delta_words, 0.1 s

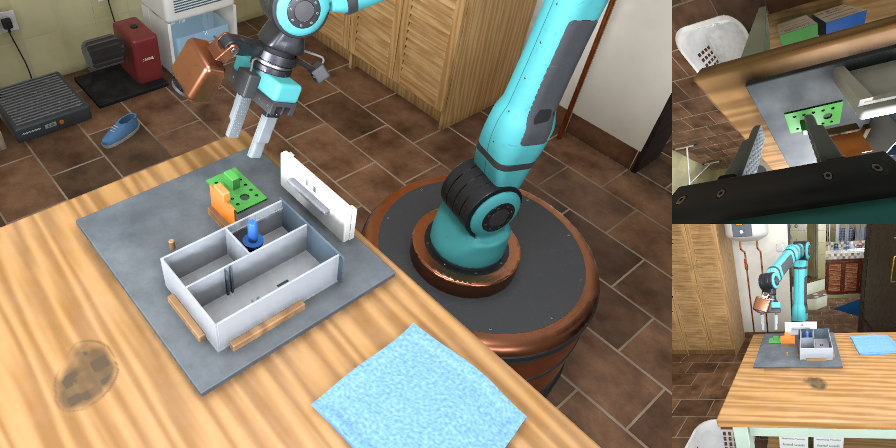R -106 597 779, -32 91 -26, 63 0 -78, 52. Camera 659, 4 70 71, 100 -6 0

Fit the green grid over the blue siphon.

R left 1 up 1 near 3
